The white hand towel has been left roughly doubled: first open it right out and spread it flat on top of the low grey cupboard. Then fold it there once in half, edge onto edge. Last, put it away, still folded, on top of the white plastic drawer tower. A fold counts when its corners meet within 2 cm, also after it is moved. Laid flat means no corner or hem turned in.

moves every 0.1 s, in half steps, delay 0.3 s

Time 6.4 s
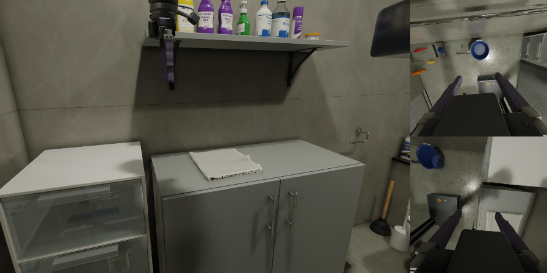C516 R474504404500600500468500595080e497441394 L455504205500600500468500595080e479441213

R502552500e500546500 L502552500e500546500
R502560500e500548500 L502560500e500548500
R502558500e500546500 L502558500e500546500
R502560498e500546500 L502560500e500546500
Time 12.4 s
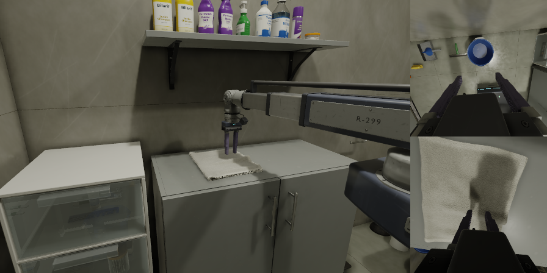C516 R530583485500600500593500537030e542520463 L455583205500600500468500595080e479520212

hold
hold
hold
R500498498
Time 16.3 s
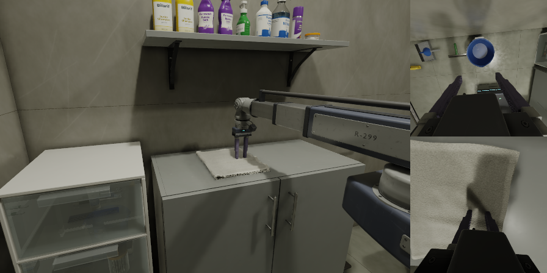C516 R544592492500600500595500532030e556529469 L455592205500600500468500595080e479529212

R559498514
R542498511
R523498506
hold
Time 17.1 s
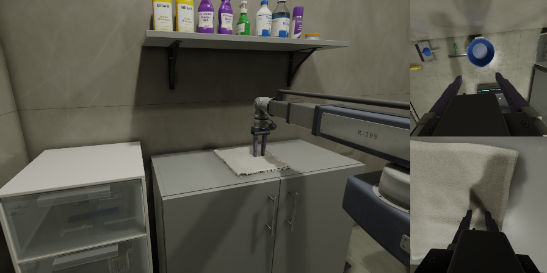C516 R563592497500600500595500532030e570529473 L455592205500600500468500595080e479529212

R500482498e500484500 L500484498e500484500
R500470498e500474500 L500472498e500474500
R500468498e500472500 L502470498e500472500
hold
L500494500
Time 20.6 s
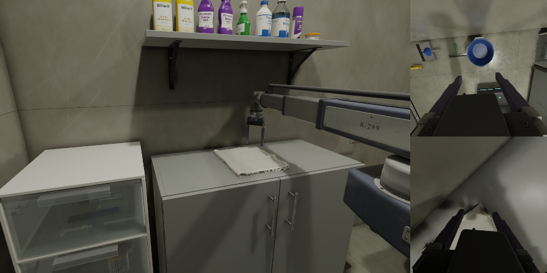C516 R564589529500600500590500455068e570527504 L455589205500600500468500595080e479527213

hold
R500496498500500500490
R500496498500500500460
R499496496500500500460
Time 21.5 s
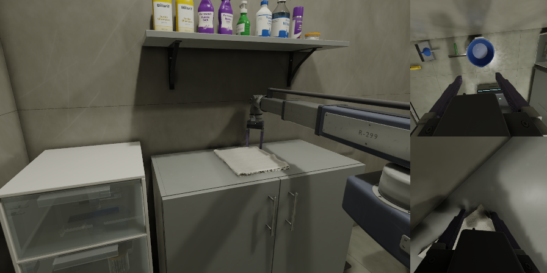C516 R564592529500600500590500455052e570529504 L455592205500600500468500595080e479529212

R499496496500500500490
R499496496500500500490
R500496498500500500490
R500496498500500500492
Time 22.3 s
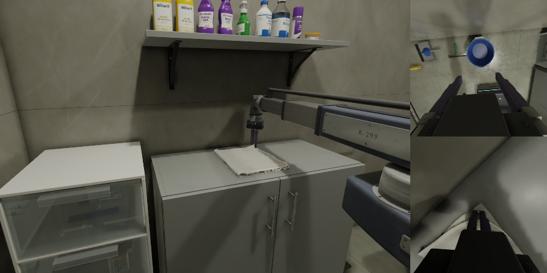C516 R564592528500600500590500455004e569529503 L455592205500600500468500595080e479529213

hold
R500496498500500500490
hold
hold
R500492498 L500494498
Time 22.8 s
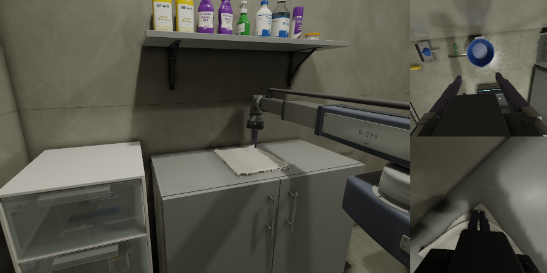C516 R564592528500600500590500455003e569529503 L455592205500600500468500595080e479529213

R500480498e500484500 L500482498e500484500
R500468498e500472500 L502472498e500472500
R502466500e500470500 L502470498e500470500
R502478500e500482500 L502480498e500482500
hold
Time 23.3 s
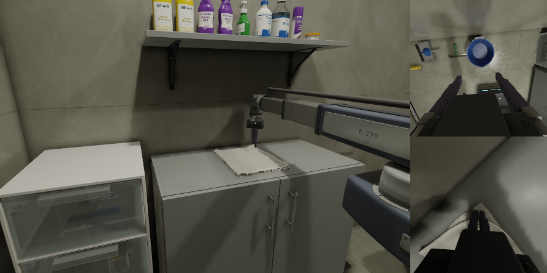C516 R564589528500600500590500455003e569526503 L455589205500600500468500595080e479526212

R500498498
hold
hold
R500496498506500509500
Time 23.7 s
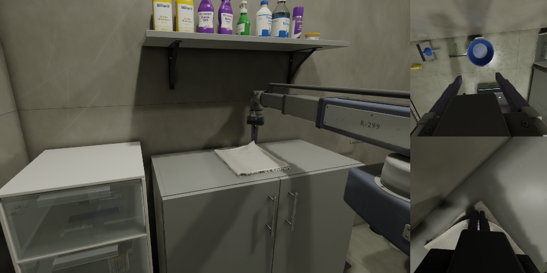C516 R564587528500600500590500455003e569524503 L455587205500600500468500595080e479524212

R500494498511500518500
R499490496520498523500
R495486497526498524500
R489480494530496523500
R485474494533494525500
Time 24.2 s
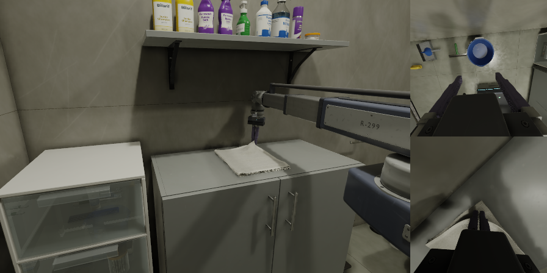C516 R564587528492600505589509456003e575524499 L455587205500600500468500595080e479524212

R478468491533492525500
R474464490533490525500
R465460488532488521500
R459456485532486519500
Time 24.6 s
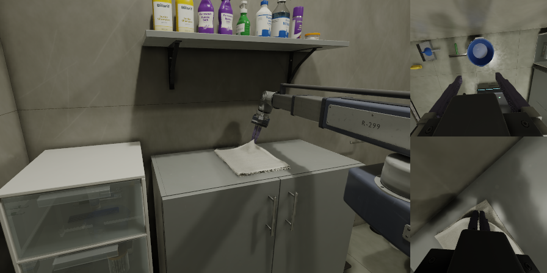C516 R561582527473592527587535465003e581524485 L455587205500600500468500595080e479524212

R450454482534484519500
R444452481533482517500
R439452478535482512500
R433452477534482509500
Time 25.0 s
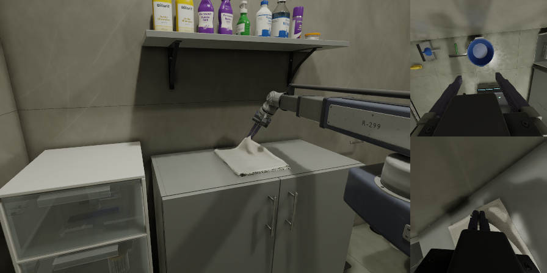C516 R553574524458580543583553483003e583524473 L455587205500600500468500595080e479524212

R429452475535480504500
R423454474535480502500
R416458472534478498500
R414464470534478494500
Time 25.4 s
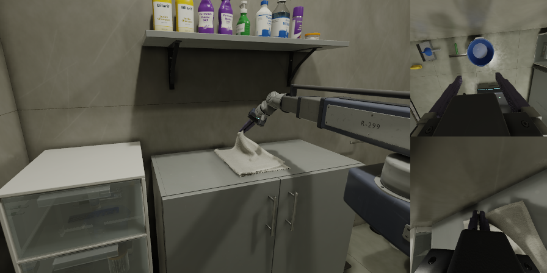C516 R541567521449567553581559503003e578524462 L455587205500600500468500595080e479524212

R408470469533478490500
R405476467530480487500
R403486468527478481500
R401494466525478478500
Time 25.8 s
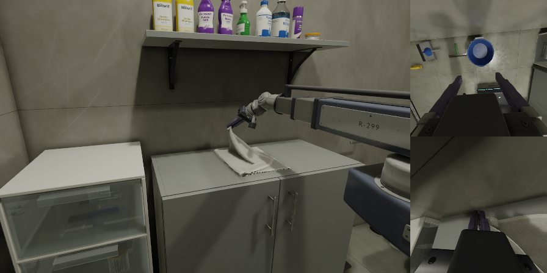C516 R522559514442555560580551531003e566524453 L455587205500600500468500595080e479524212

R401504468520478474500
R405512467516478473500
R408522469511478470500
R412528468509480468500
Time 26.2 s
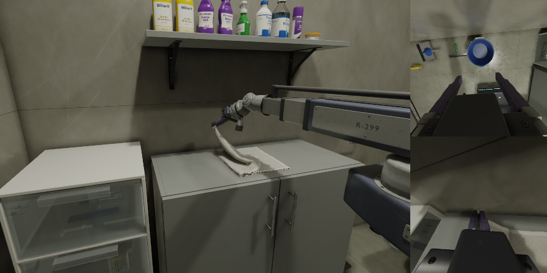C516 R504557509441553561580534549003e550524448 L455587205500600500468500595080e479524212

R418534471505480467500
R422536472500480465500
R427540476496480466500
R433542477494480466500
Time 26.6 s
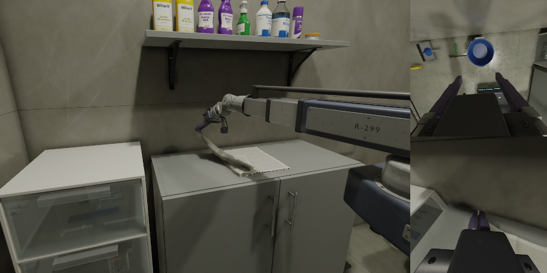C516 R485562503444561556577513562003e532524447 L455587205500600500468500595080e479524212

R440542480490480467500
R444542481486482468500
R450540482485484468500
R457538483483486468500
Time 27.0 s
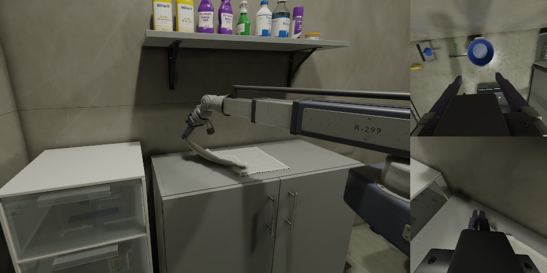C516 R470571498453575547569497572003e514524450 L455587205500600500468500595080e479524212

R465536486479486469500
R472532489477488469500
R478528491475490472500
R483522493475494472500
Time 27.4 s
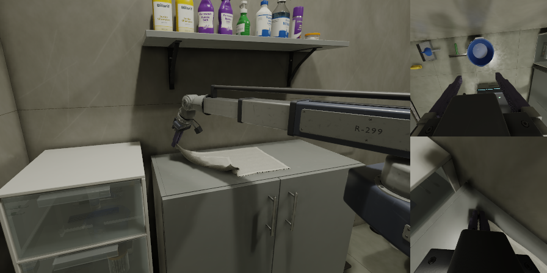C516 R460581494469590531558492581003e496524457 L455587205500600500468500595080e479524212

R489516496473496472500
R493510497473496472500
R498504498476498478500
R500500498483500485531
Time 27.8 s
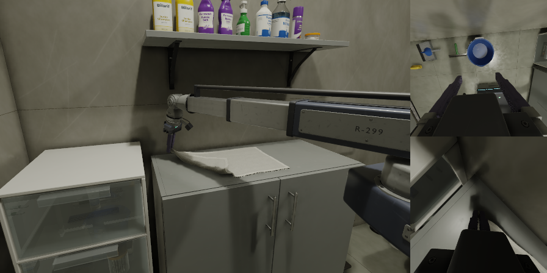C516 R456585493485598515553495585003e481524467 L455587205500600500468500595080e479524212

R502498498490500491500
R502496498
hold
hold
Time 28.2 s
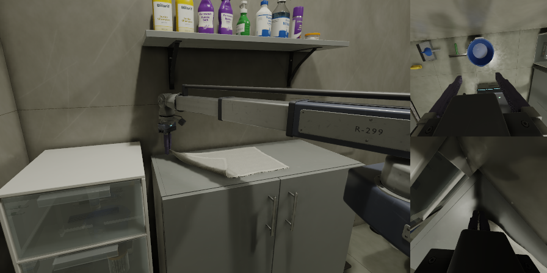C516 R455587493499600501552500585003e473524475 L455587205500600500468500595080e479524212

hold
hold
hold
hold
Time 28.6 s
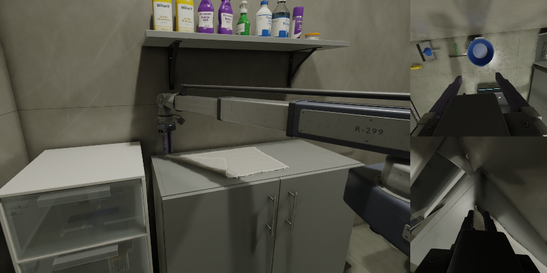C516 R455587493500600500552500585033e473524475 L455587205500600500468500595080e479524212

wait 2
R504496499510502496525
R510494498517506493500
R521492494521516492500
R534490494521526494500
R542490495520532497500
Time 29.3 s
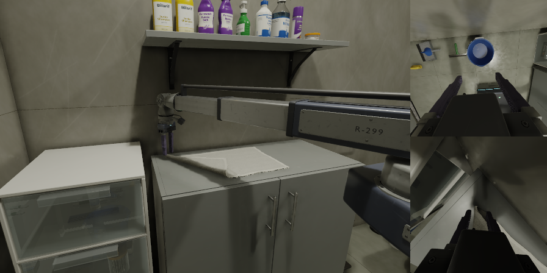C516 R456587493501600504553496585034e473524472 L455587205500600500468500595080e479524212

R544490495516536499500
R546492494514538502500
R548492494513538504500
R548492494511536504500
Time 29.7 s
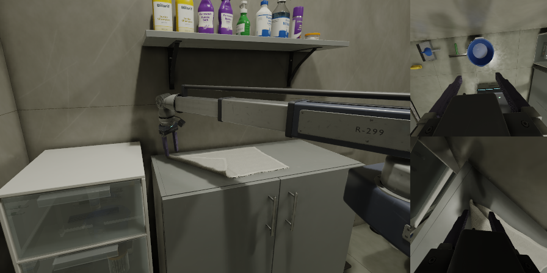C516 R462586492507598517567483572057e477524464 L455587205500600500468500595080e479524212

R548494494509536507500
R548494494509538507500
R550494494509538507500
R547494492507536507500
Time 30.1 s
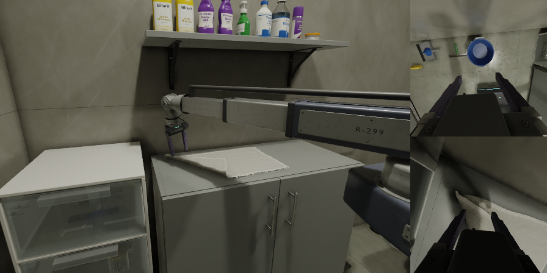C516 R472585491510597523585480548059e485524459 L455587205500600500468500595080e479524212

R547496492506536509500
R546496494506538509500
R548496494506538509500
R548496494506538509500
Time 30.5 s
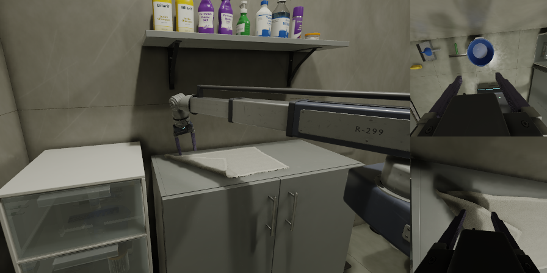C516 R481584490511596525595482526059e493524456 L455587205500600500468500595080e479524212

R550498494504536510500
R548498494502536510500
R548498494502538512500
R548498494502538512500
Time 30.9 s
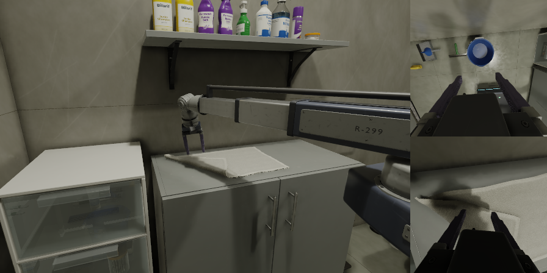C516 R492584489511596526599489496059e502524454 L455587205500600500468500595080e479524212

R548500494500536510500
R548500494500536510500
R546500494498538511500
R545500492498538511500
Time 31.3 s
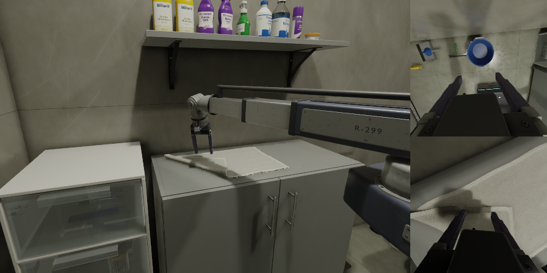C516 R501585488510597524595497469059e511524454 L455587205500600500468500595080e479524212

R546502494496536511500
R548502494494536511500
R546502494490536512500
R541504493486534511500
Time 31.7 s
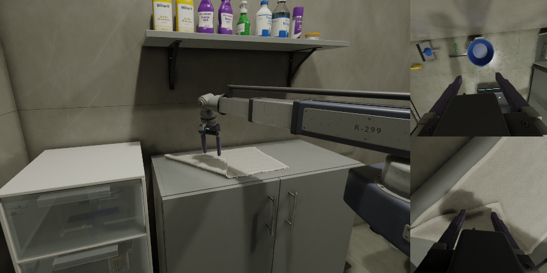C516 R511585487509598519584503446059e521524455 L455587205500600500468500595080e479524212

R536502496482528511500
R524502496481518509500
R512500498483508509500
hold
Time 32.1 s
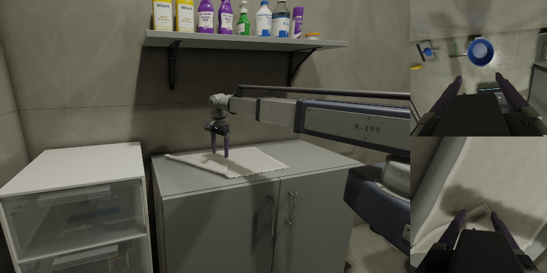C516 R519587486504600508568503427059e530524460 L455587205500600500468500595080e479524212

R500498498496500503500
R500498498
hold
hold
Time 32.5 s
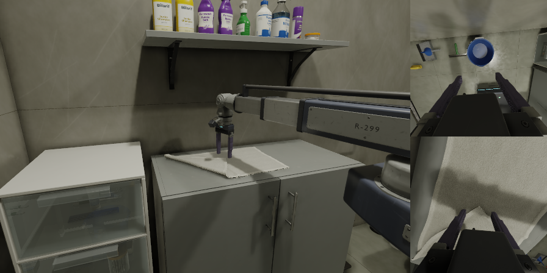C516 R521587486500600500565500424059e533524464 L455587205500600500468500595080e479524212

R502502498 L500504500
R502512498e498516500 L500514500e500516500
R500524500e498526502 L500524498e500526500
R500524500e498528502 L500526498e500528500
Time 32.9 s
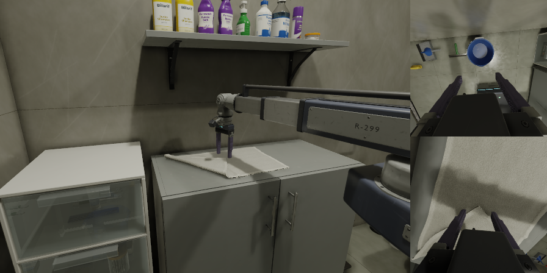C516 R521587486500600500565500424059e533524464 L455587205500600500468500595080e479524212

R500514498e498518502 L502516498e500518500
hold
hold
hold
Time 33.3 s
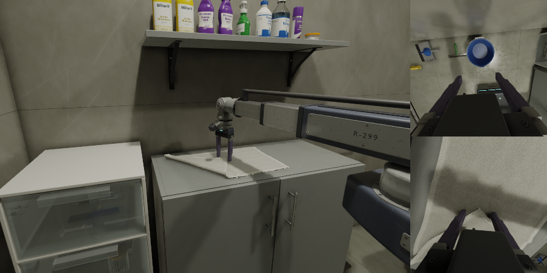C516 R521592486500600500566500424059e533529464 L455592205500600500468500595080e479529212

hold
R500498500500500500490
R498498500498502498490
R496498499498502498490
R494498499500500500490
R494498499500500502490
